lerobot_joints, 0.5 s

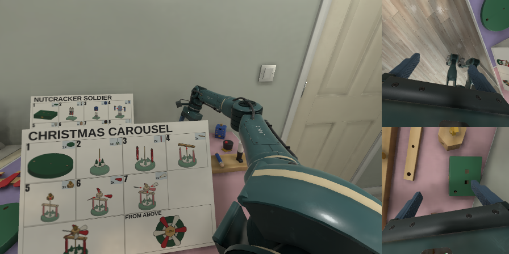R joints 103 62 -105 39 -63 87 -97, 520 -574 70, 21 28 -94, 94 -31 12, 110. L joints -23 139 39 87 -46 97 -154, 429 307 278, 0 0 -100, 0 -100 0, 110. Torso joints 244. Base. Head -52 25. Camera 86 -72 403, 56 -71 -42, -78 -62 0
{"right_j1.pos": 103.3, "right_j2.pos": 62.3, "right_j3.pos": -105.5, "right_j4.pos": 39.5, "right_j5.pos": -63.2, "right_j6.pos": 87.4, "right_j7.pos": -96.5, "right_grip.pos": 100, "left_j1.pos": -22.6, "left_j2.pos": 138.7, "left_j3.pos": 39.1, "left_j4.pos": 86.7, "left_j5.pos": -46.1, "left_j6.pos": 97.3, "left_j7.pos": -154.0, "left_grip.pos": 100, "t1.pos": 244.3, "forward.pos": 0.0, "left.pos": 0.0, "turn_left.pos": 0.0, "pan.pos": -51.7, "tilt.pos": 24.9}

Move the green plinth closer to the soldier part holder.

{"right_j1.pos": 104.0, "right_j2.pos": 59.8, "right_j3.pos": -105.4, "right_j4.pos": 39.6, "right_j5.pos": -69.1, "right_j6.pos": 85.4, "right_j7.pos": -114.0, "right_grip.pos": 100, "left_j1.pos": -22.6, "left_j2.pos": 138.7, "left_j3.pos": 39.1, "left_j4.pos": 86.7, "left_j5.pos": -46.1, "left_j6.pos": 97.3, "left_j7.pos": -154.0, "left_grip.pos": 100, "t1.pos": 244.3, "forward.pos": -0.1, "left.pos": 0.0, "turn_left.pos": 0.0, "pan.pos": -51.6, "tilt.pos": 24.9}
